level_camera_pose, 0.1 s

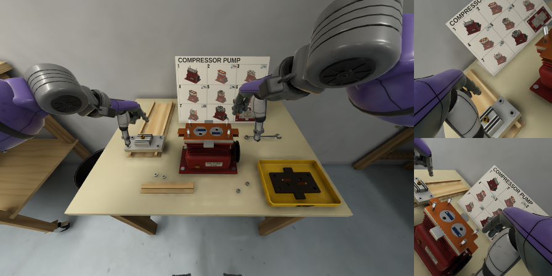R 101 235 268, 0 100 1, -33 -1 94, 88, tips 15 -4 125, 21 98 126, 4 98 125, -12 99 121. L -233 326 333, 0 100 0, -25 0 -97, 67, tips 15 10 123, 16 -102 125, 6 -43 74, -10 -41 66. Base. Head 0 48. Camera 476, 0 74 67, 100 0 0
R525559317500600501467499594088t500500500i500500500m500500500r500500500 L442581333500600500475500403067t500500500i500500500m500500500r500500500 B500500500 E500500

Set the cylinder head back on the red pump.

R537558312500600500452500588089t500499500i500501500r500501500 L439589341500600500492500400068i500498499r500500499
